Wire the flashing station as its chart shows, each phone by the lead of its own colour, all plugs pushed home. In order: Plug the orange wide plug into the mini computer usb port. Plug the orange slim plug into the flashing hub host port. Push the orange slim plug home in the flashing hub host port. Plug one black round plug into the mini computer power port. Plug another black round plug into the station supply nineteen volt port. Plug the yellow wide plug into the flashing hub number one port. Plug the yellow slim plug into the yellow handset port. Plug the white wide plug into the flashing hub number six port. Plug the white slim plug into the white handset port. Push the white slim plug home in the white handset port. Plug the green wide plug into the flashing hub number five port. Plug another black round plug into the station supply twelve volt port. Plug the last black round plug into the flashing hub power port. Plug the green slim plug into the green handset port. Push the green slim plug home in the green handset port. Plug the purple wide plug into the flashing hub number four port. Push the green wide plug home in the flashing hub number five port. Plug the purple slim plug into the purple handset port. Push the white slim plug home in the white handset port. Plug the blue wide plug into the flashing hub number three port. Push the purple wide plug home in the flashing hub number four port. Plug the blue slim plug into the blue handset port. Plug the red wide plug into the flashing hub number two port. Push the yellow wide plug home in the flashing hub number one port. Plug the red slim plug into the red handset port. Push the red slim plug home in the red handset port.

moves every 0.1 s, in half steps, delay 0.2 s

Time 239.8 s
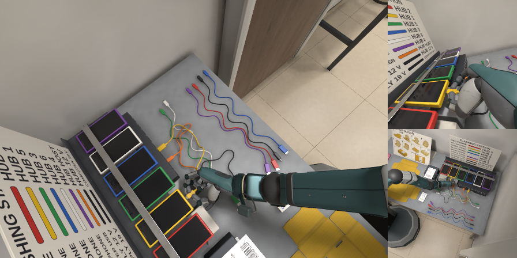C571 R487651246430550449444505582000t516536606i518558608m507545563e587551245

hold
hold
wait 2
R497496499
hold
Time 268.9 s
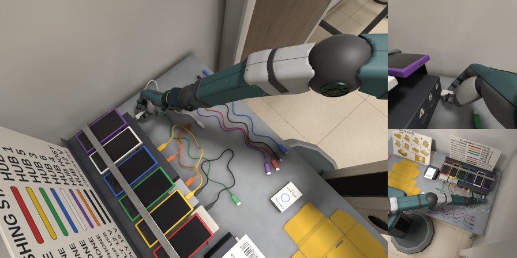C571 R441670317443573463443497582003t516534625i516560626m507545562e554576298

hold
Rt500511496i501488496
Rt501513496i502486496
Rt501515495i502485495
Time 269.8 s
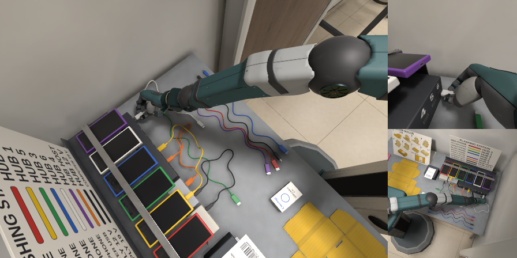C571 R441670316443573463443497582003t515534625i516560626m507545562e554577298

Rt501516495i502483494
R499502498t502518494i503482494
Rt502516495i503484495
R498504496t502518494i503482494
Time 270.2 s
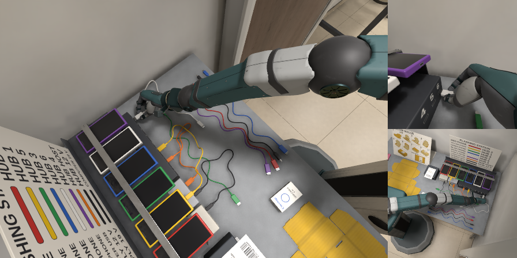C571 R441670316443573463443497582003t515534625i515560626m507545562e554577298

R497502495500498500500t502519493i503480492
R497502495t502520493i503479492
R495500496
Ri504480492
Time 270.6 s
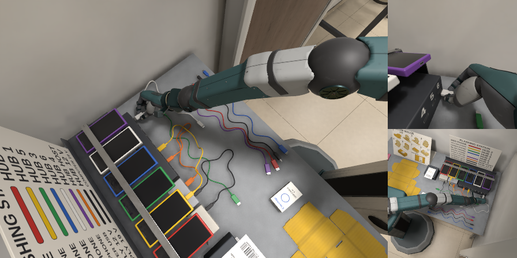C571 R441670316443573463443497582003t515535625i515560626m507545562e554578298

hold
hold
hold
R497500495
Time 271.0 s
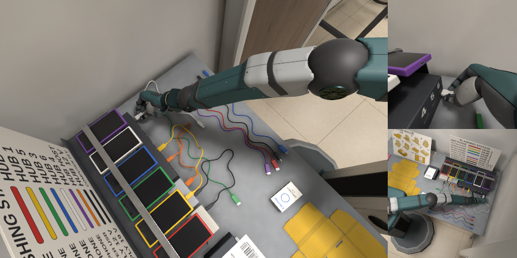C571 R440670316443573463443497582002t514535625i517560626m507545562e554578297

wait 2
R496500493
R495500491
R494500489
Rt505519493
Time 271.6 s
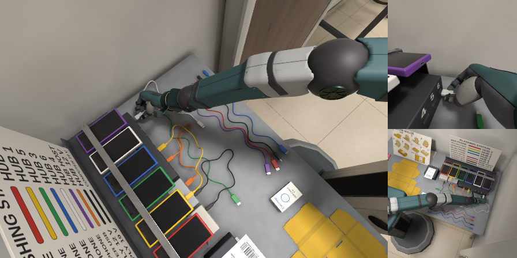C571 R440670316443573463443497582002t514535625i518560626m507545562e554578297

R495500491
hold
hold
Rt507517494
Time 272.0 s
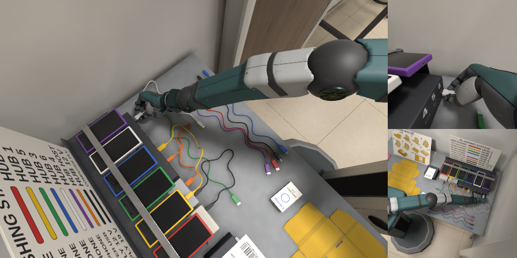C571 R440670316443573463443497582001t513536624i518561626m507545562e554579297

hold
hold
hold
R494500489
R493500488501498502500
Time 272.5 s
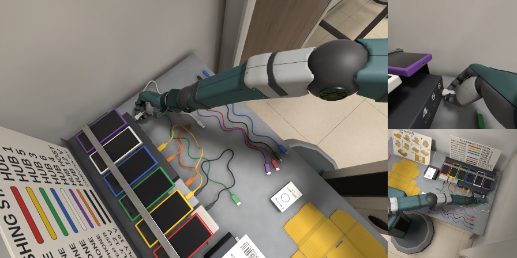C571 R440670316443573463443497582001t514536624i518561626m507545562e554579297

R492500486
R491500487500498500500
Rt508517494
hold
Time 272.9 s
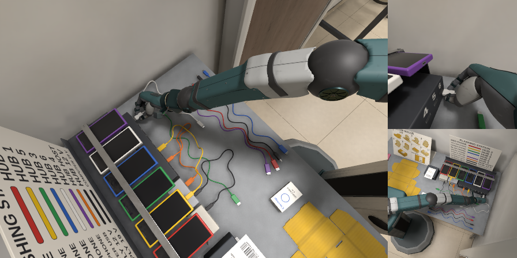C571 R440670315443573463442497582001t514537624i518561626m507545562e554579297

hold
hold
Rt502518494
hold
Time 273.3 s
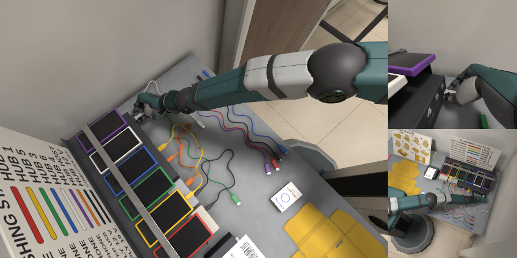C571 R439670314443573462442497581002t518536624i518561626m507545562e554580296

hold
hold
R501500497
hold
R502500499
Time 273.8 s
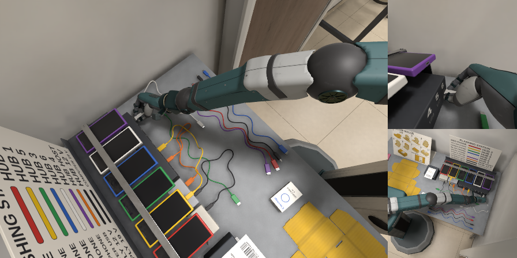C571 R439670314443573462442497581002t518536625i518561626m507545562e554580296

hold
Rt502513495i501483494
R500500500t501505499i500494499
Rt500499500i500501500
Rt500497500i500503500
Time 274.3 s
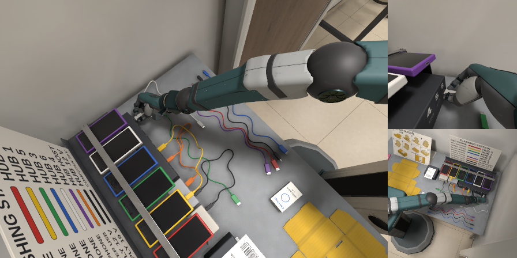C571 R439670314443573462442497581002t518536625i518561626m507545562e554579297

Rt500495500i500505500
Rt499494500i499504499m500499505
Rt498496500i498502499m500498507
Ri498499499m500498508
